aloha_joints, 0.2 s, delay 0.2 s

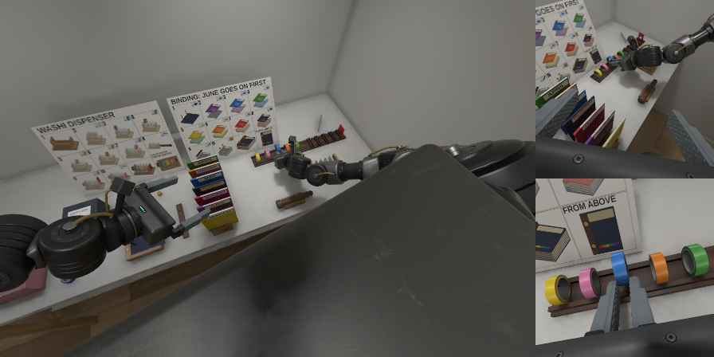R joints 21 42 -68 85 23 -42 -115, 562 -360 853, 78 -14 -61, -17 -99 0, 13. L joints 56 42 -74 142 -41 -35 -99, 379 26 1159, 29 -80 -53, -95 -30 -6, 110. Torso joints 928. Base. Camera 108 -33 1606, 43 -25 -87, -50 -87 0
[0.982, 0.725, -1.285, 2.471, -0.710, -0.607, -1.720, 1.00, 0.367, 0.731, -1.186, 1.482, 0.403, -0.730, -2.001, 0.12, 0.928, 0.000, 0.000, 0.000]

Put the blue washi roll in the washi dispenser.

[0.982, 0.725, -1.286, 2.472, -0.711, -0.608, -1.719, 1.00, 0.260, 0.945, -1.196, 1.797, 0.534, -0.801, -2.056, 0.00, 0.928, 0.000, 0.000, 0.000]
